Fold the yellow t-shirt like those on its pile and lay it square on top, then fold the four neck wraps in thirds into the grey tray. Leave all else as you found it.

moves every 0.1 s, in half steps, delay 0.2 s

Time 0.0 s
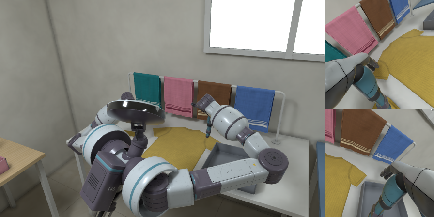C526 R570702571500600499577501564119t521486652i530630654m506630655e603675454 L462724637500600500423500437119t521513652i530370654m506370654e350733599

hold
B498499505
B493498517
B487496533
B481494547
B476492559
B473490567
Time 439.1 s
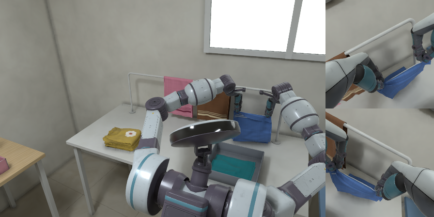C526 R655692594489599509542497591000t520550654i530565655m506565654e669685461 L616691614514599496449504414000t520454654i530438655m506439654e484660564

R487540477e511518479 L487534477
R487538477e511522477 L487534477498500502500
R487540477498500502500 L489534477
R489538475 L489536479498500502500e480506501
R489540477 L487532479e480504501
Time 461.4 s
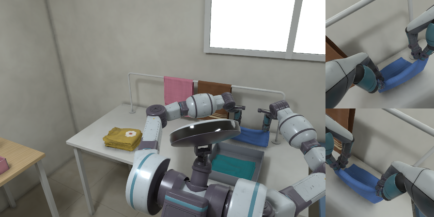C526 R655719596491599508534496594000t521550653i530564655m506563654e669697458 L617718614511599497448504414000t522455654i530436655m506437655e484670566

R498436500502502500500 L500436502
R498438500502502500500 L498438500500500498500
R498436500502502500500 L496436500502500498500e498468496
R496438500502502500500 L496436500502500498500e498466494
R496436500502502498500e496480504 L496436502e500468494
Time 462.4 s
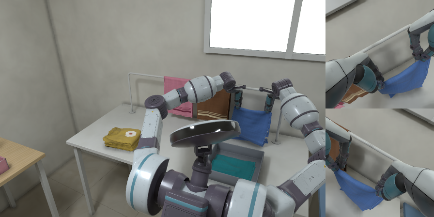C526 R654683597491599512537492592000t521550653i530564655m506563654e667679463 L616682615515599500449508414000t522454654i530436655m506437655e484655563

R496440498502502498500 L494436502502500498500e502472492
R494436498504502498500 L492436502502500498500e500474492
R490436497 L492436500502500498500e500476492
R488436493504502500500 L490436495502500496500e496472492
R487436491504502500500 L488434491502500496500
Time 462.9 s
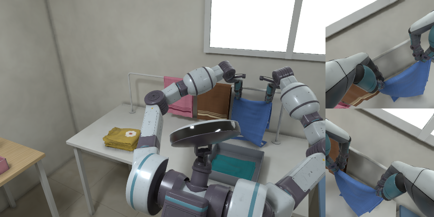C526 R653666597492599514539490592000t521550653i530564655m506563654e665671465 L614665616516599502449510414000t522454654i530436655m506437655e485648561

R485436487504502498500 L485436489504500498500
R483434487504502498500 L485434487504500498500
R483438485 L483438487502500498500
R481442483502500500500 L481442485502500498500e487470489
R479446481504502498500 L479446483502500498500
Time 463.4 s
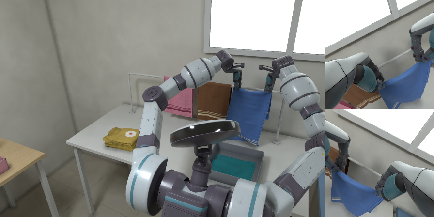C526 R649648594493598518540486591000t521550653i530564655m506563654e663662467 L611647614519598505450514415000t522454654i530436655m506437655e483640559

R479448479504502498500e498474492 L479448481502500498500
R477454477e499470490 L479454479502500498500
R477458475502500500500 L477460475
R476466470 L476466469
R474468466 L474466466
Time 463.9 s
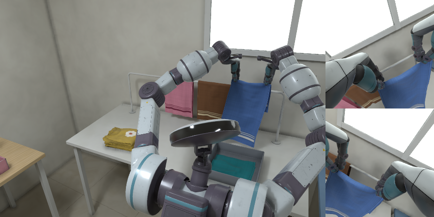C526 R644634589494598521541484590000t521550653i530564655m506563654e662654466 L606633609521598507450517415000t522454654i530436655m506437655e479634557

R472474464500500500500 L472472464500500500500
R472476464 L474474464e468486492
R476480467 L476480467500502500500e470484492
R480482471500500500500 L478484471e474490494
R481488475 L481490475500500500500
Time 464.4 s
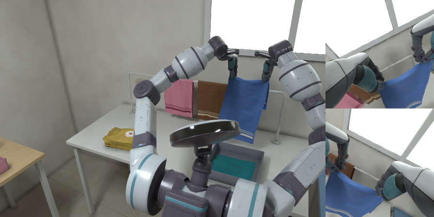C526 R636626580494597522541482589000t521550653i530564655m506563654e663651463 L599625600521597507450518415000t522454654i530436655m506437655e472630555

R483492479 L485490477
R487494483 L487492483
R491494485 L491494485e496510504
R494496492 L494498492
hold
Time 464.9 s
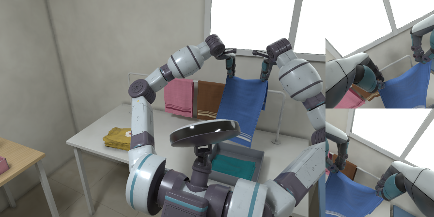C526 R632622574494597522541482589000t521550653i530564655m506563654e664650460 L594622593522597508450518415000t522454654i530436655m506437655e467628554

hold
hold
hold
hold
hold
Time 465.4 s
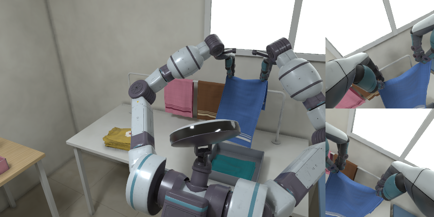C526 R631622572494597522541482589000t521550653i530564655m506563654e664649460 L593621592522597508450518415000t522454654i530436655m506437655e467630555

hold
hold
hold
hold
hold
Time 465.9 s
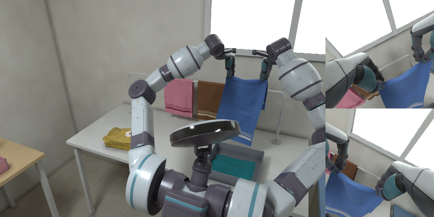C526 R631622572494597522541482589000t521550653i530564655m506563654e664649460 L593621592522597508450518415000t522454654i530436655m506437655e467630555

hold
hold
hold
hold
hold
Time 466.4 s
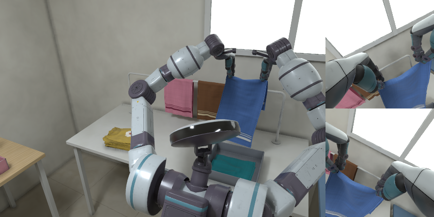C526 R631622572494597522541482589000t521550653i530564655m506563654e664649460 L593621592522597508450518415000t522454654i530436655m506437655e467630555

hold
hold
hold
hold
hold
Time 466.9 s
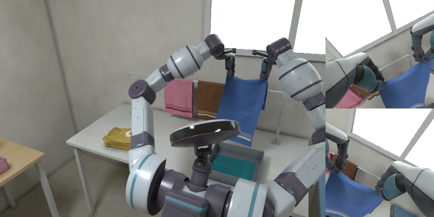C526 R631622572494597522541482589000t521550653i530564655m506563654e664649460 L593621592522597508450518415000t522454654i530436655m506437655e467630555

hold
hold
hold
hold
hold
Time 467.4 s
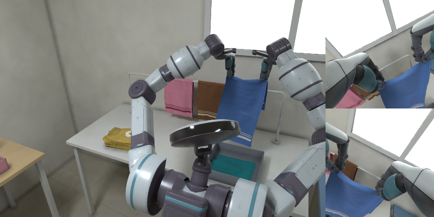C526 R631622572494597522541482589000t521550653i530564655m506563654e664649460 L593621592522597508450518415000t522454654i530436655m506437655e467630555

hold
hold
hold
R498500498 L498500498
R496500494 L496502494
R495500490 L495504490
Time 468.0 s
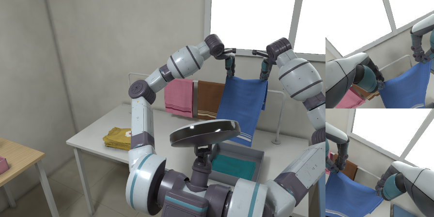C526 R631622572494597522541482589000t521550653i530564655m506563654e664649460 L593621592522597508450518415000t522454654i530436655m506437655e467630555

R493500488 L493506488
R491502485 L491506485
R489502483498500500500 L489506483498500500500
R489502481 L489508481498500502500
R487500479498500502500 L489510481498500502500
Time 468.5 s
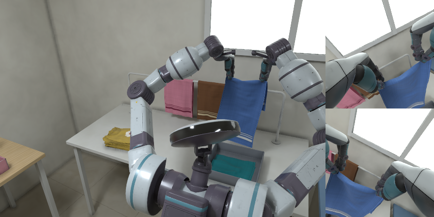C526 R630622570494597522541482589000t521550653i530564655m506563654e665650459 L592622590522597508450518415000t522454654i530436655m506437655e465630555

R487502479 L489508479
R487502479498500502500 L487508479498500502500
R487502481e505496490 L487508479
R489500481e505492488 L489508483
R491500483498500500500 L491508485498500500500
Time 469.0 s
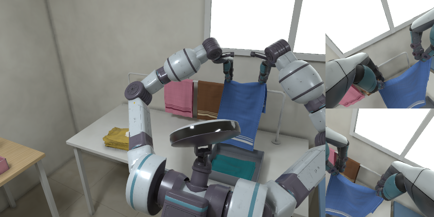C526 R626623564493598521541484590000t521550653i530564655m506563654e666651457 L588625584521598506450516415000t522454654i530436655m506437655e461631555

R493500488 L493506488
R494500492 L495504490
R496502494498500502500 L496504494498500502500
R498502496 L498502496
hold
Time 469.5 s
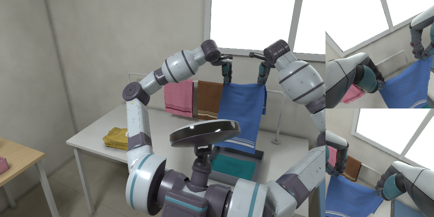C526 R624623560493598520542485590000t521550653i530564655m506563654e667650455 L586626580521598506450516415000t522454654i530436655m506437655e459632555

hold
hold
hold
hold
hold
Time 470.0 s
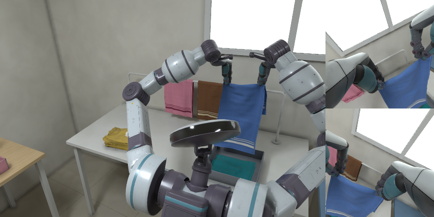C526 R623623560492598519542486590000t521550653i530564655m506563654e667650455 L586627579520598505450514415000t522454654i530436655m506437655e459632555

hold
hold
hold
hold
hold
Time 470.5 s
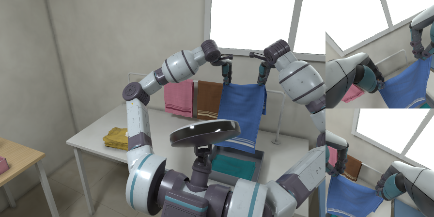C526 R623623560492598519542486590000t521550653i530564655m506563654e667650455 L586627579520598505450514415000t522454654i530436655m506437655e459632555

hold
hold
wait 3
R500502500 L502504500
R502506498 L502508498
R504512498 L504512498
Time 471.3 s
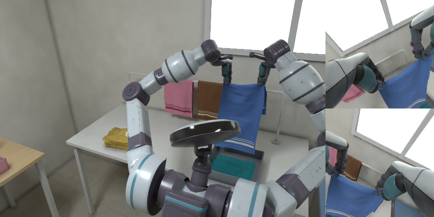C526 R623623560492598519542486590000t521550653i530564655m506563654e667650455 L586627579520598505450514415000t522454654i530436655m506437655e459632555

R504514498 L504514498e496500500
R506518496 L506518498
R506520496 L506518496
R506522496 L506522496
R506526496 L506524496
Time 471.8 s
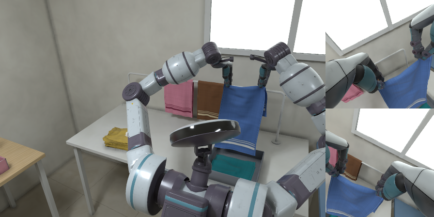C526 R624626559493598519542486590000t521550653i530564655m506563654e668652454 L587630579520598505450514415000t522454654i530436655m506437655e458633555

R504528498 L504528498
R502530498 L502532498
R500532494 L498534496
R498534492498500500500 L496534492498500500500e488508501
R495532488 L495532486e488508501
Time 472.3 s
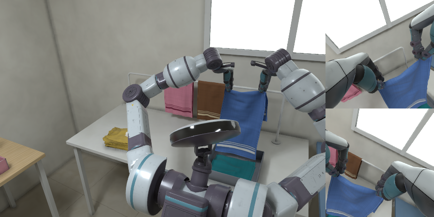C526 R626633558492598519542485590000t521550653i530564655m506563654e671657452 L588637578520598505450515415000t522454654i530436655m506437655e458637557

R493532484498500502500 L493530484498500502500e486514503
R491530483 L493530484e488514503
R491528483496500502500 L493530486498500502500e490508501
R491528483 L491528483
R489528483 L489528481498502502500
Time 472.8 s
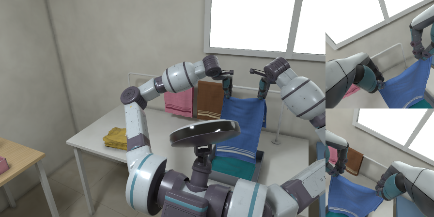C526 R624641555492598518542487590000t521550653i530564655m506563654e674663449 L587645575520598504450513415000t522454654i530436655m506437655e455640558

R489526481498498502500 L489526481
R489524479 L489524479496500502500
R489526479498500502500e509508483 L489524479
R489526477 L489526479
R487524477498500500500 L487526477498500502500
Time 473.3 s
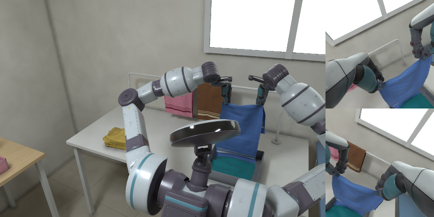C526 R621649550491598516541489590000t521550653i530564655m506563654e676667445 L584653569519598502449511415000t522454654i530436655m506437655e451643558

R487524477496500502500 L487524477e484504499
R487524477 L487524477498500502500e484504499
R487524477 L485524477e484506499
R485526477498500502500 L487526475498500502500e486506499
R487524477 L487524475496500502500
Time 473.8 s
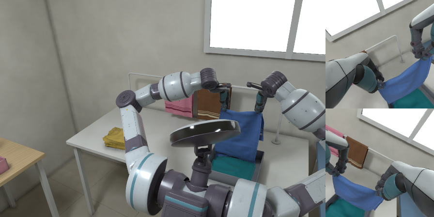C526 R618656544490598515542491590000t521550653i530564655m506563654e678669441 L580660563518598500449510414000t522454654i530436655m506437655e447645558

R487524477 L487524477
R487524477496500500500 L487524477
R485524477496500502500 L485524477498500502500
R487524477 L485524477
R487526477 L487524477498500502500
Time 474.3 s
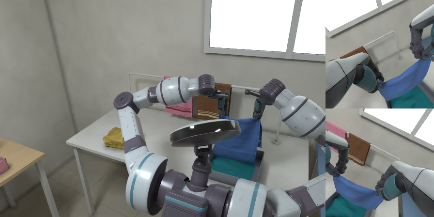C526 R614663537489599513542492590000t521550653i530564655m506563654e680672437 L577667557517599499449508414000t522454654i530436655m506437655e444647558

R489524477498500502500 L489524477
R487524479 L489526477498500502500
R487526479496500500500 L487526479
R487526479 L487526479e488504497
R487524477 L489524479498500500500e486502497
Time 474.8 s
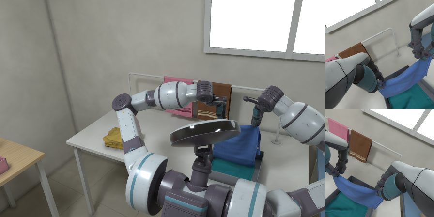C526 R611669531488599512542494590000t521550653i530564655m506563654e681676434 L574673551516599498449506414000t522454654i530436655m506437655e442650558

R489524477498500502500 L489524477
R489526477 L487524477498500502500
R487528479 L487526477
R487526479498500502500 L489526479498500502500
R489524479 L487526479
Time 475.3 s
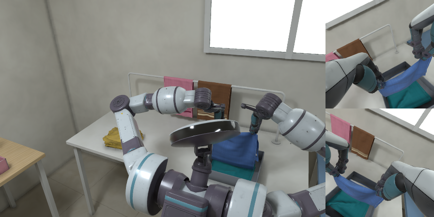C526 R608677525488599510542496591000t521550653i530564655m506563654e682679431 L570681544516599496449505414000t522454654i530436655m506437655e439652558

R489524479 L487526477
R487524479498500500500 L489524477498500500500
R487524477e503504488 L489524479
R487526479498498502500e503504484 L489524479498500502500
R489522481 L489522479
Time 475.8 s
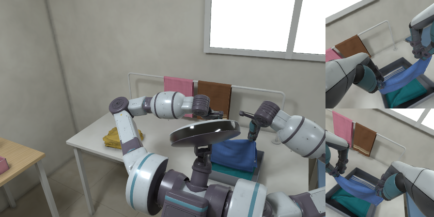C526 R604683519487599509542497591000t521550653i530564655m506563654e683682427 L567688538515599495449503414000t522454654i530436655m506437655e437654558

R495512488 L493514488
R498504496498500500500
L500500500498500500500
hold
hold
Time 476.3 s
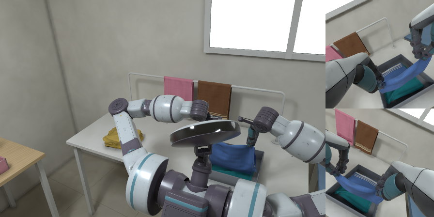C526 R602688515486599509542498591000t521550653i530564655m506563654e684683425 L564692534514599494449502414000t522454654i530436655m506437655e436656558

R500500498 L500500500
hold
R496506494 L496506496
R493514488 L493514488e492496498
R491518485 L491518483e494498498
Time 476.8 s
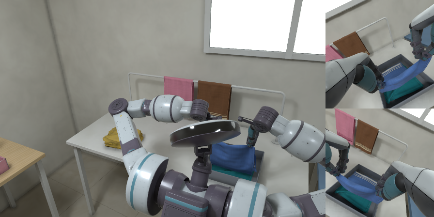C526 R602688515487599508542499591000t521550653i530564655m506563654e684683425 L565692535514599494449502414000t522454654i530436655m506437655e436656558

R493516486 L493516486
R495514488 L495516488498500502500
R494512492 L494512492
R496510494 L496510492
R496506494498500502500 L496506494
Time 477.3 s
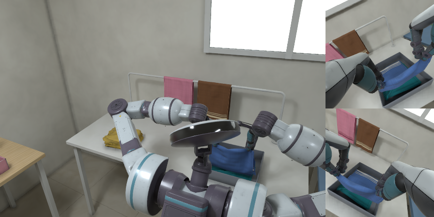C526 R600692511487599508542498591000t521550653i530564655m506563654e684685423 L563696531514599493449501414000t522454654i530436655m506437655e435657557

R498504496 L498504496
R500502498
L500500500
hold
hold
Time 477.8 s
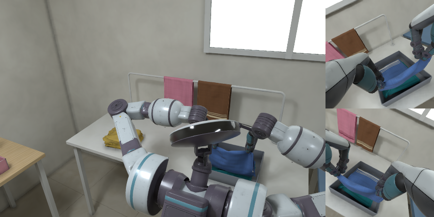C526 R599694510486599507542500591000t521550653i530564655m506563654e684685422 L562698530514599493449501414000t522454654i530436655m506437655e435657558

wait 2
R500498502
R502494504 L502494504
R506488508 L505488510
R509482515502500498500 L509480515
R511476521 L511476519502500500500
R515468525 L515468525502500498500
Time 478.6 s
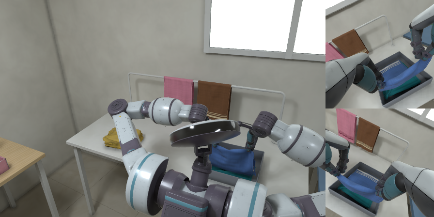C526 R600692511486599507542500591000t521550653i530564655m506563654e684685423 L562696531514599493449501414000t522454654i530436655m506437655e435657558

R516462531502500500500 L516464531
R520458535 L520458535502500498500e506482498
R522454537502500498500 L522454537
R522452537 L522452537502500498500
R522452537504502498500e493476522 L522452539504500498500
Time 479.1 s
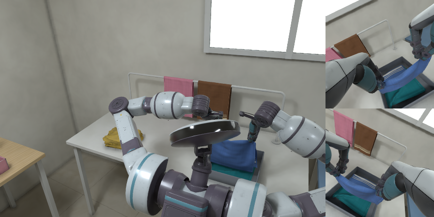C526 R605682520486599508541498591000t521550653i530564655m506563654e683682427 L567686539515599494449503414000t522454654i530436655m506437655e437654558

R522454539e493474520 L522452539
R522452537504500498500 L522452539502500498500
R522452537 L522454539502500498500
R522452539504500498500 L522454539502500498500
R522454539 L522452539504500498500e516480499
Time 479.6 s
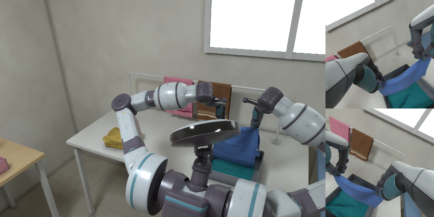C526 R610670529488599510542496591000t521550653i530564655m506563654e681676433 L573674549515599496449504414000t522454654i530436655m506437655e441650558

R522454539 L520452539e514476497
R522452537502500498500 L522452537502500498500
R522452537504500498500 L522452537502500498500
R522452539 L522454539504500498500
R522454539504500498500 L522454539
